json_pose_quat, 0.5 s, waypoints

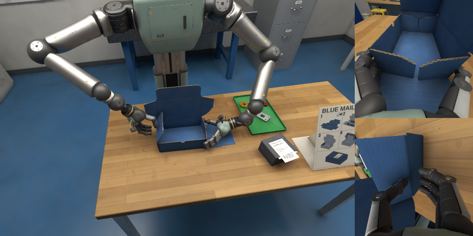R 368 -163 98, 5 57 -82, -5 -82 -57, 23, tips 0 -22 144, 23 19 147, 0 19 147, -23 19 147. L 404 101 33, -3 -95 -31, -100 4 -2, 126, tips 0 94 132, 23 -83 140, 0 -80 143, -23 -79 143. Base. Camera 1056 -104 869, -69 8 -72, 16 99 -4
{"right": {"position": [0.368, -0.163, 0.098], "rotation": [0.298, -0.954, 0.033, -0.015], "gripper": 0.023, "thumb": [0.000, -0.022, 0.144], "index": [0.023, 0.019, 0.147], "middle": [0.000, 0.019, 0.147], "ring": [-0.023, 0.019, 0.147]}, "left": {"position": [0.404, 0.101, 0.033], "rotation": [0.416, 0.559, -0.588, 0.412], "gripper": 0.126, "thumb": [0.000, 0.094, 0.132], "index": [0.023, -0.083, 0.140], "middle": [0.000, -0.080, 0.143], "ring": [-0.023, -0.079, 0.143]}, "base": [0.000, 0.000, 0.000]}

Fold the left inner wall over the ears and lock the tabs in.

{"right": {"position": [0.371, -0.122, 0.084], "rotation": [0.220, -0.975, 0.034, -0.009], "gripper": 0.045, "thumb": [0.000, -0.036, 0.145], "index": [0.023, 0.025, 0.147], "middle": [0.000, 0.026, 0.147], "ring": [-0.023, 0.025, 0.147]}, "left": {"position": [0.403, 0.100, 0.033], "rotation": [0.417, 0.559, -0.587, 0.412], "thumb": [0.000, 0.085, 0.139], "middle": [0.000, -0.069, 0.147], "ring": [-0.023, -0.071, 0.147]}}
